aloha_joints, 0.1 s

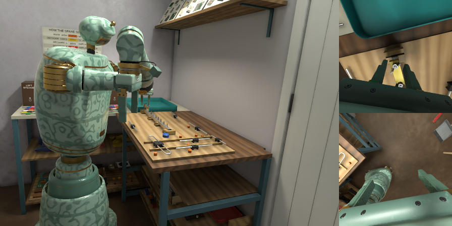R joints 98 -24 60 114 9 161 17, 412 -390 271, 0 0 -100, 0 -100 0, 110. L joints 93 118 -95 96 120 -92 97, 221 666 90, 0 0 -100, 100 5 0, 40. Torso joints 248. Base. Camera 614 -1061 440, -11 97 -23, 99 13 6
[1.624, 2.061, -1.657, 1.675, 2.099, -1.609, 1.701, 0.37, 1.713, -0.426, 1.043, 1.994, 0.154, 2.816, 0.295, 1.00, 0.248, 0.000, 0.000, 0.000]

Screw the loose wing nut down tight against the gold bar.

[1.698, 2.062, -1.698, 1.675, 2.080, -1.650, 1.417, 0.00, 1.701, -0.426, 1.042, 1.995, 0.161, 2.819, 0.296, 1.00, 0.251, 0.000, 0.000, 0.000]
